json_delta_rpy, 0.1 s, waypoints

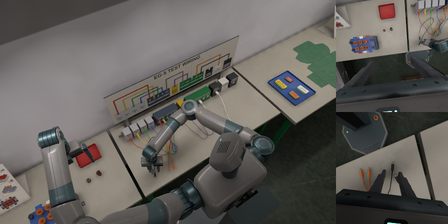R 412 214 66, 0 -1 -100, 50 86 -1, 43. L 427 552 542, 0 0 -100, 0 -100 0, 128. Base. Camera -138 386 1513, 50 -28 -82, -53 -85 -4

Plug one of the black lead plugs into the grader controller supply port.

{"right": {"position": {"x": -0.8, "y": 1.3, "z": -5.3}, "rotation": {"roll": 0.4, "pitch": 0.1, "yaw": 2.7}}, "left": {"position": {"x": 0.5, "y": -0.8, "z": 0.2}, "rotation": {"roll": 0.1, "pitch": -0.1, "yaw": 0.0}}, "base": {"forward": -0.1, "left": 0.2, "turn_left": 0.0}}
